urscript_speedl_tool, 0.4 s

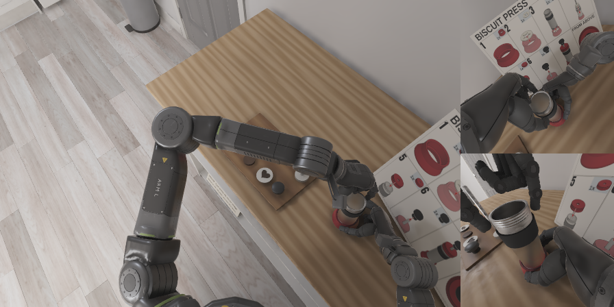R 209 922 290, -68 64 36, 47 -1 88, 57, tips 16 10 124, 24 79 126, 7 84 125, -10 43 56, -22 41 51. L 202 805 294, 4 98 -18, -98 0 -21, 37, tips 15 -11 124, 15 -83 125, 6 -43 74, -10 -40 65, -21 -39 59. Base. Camera 1804, -11 87 48, 99 13 0

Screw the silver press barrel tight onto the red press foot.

speedl(in_tool([0.000, 0.000, 0.000, 0.00, 0.00, 0.00]), a=5) # right
rq_move(142) # right
set_thumb([0.000, 0.000, 0.000]) # right
set_index([0.000, 0.000, 0.000]) # right
set_middle([0.000, 0.000, 0.000]) # right
set_ring([0.000, 0.000, 0.000]) # right
set_little([0.000, 0.000, 0.000]) # right
speedl(in_tool([0.001, 0.002, -0.001, 0.28, 0.00, -1.56]), a=5) # left
rq_move(157) # left
set_thumb([0.000, 0.000, 0.000]) # left
set_index([0.000, 0.000, 0.000]) # left
set_middle([0.000, 0.000, 0.000]) # left
set_ring([0.000, 0.000, 0.003]) # left
set_little([0.000, 0.000, 0.000]) # left
set_base([0.000, 0.000, 0.000])
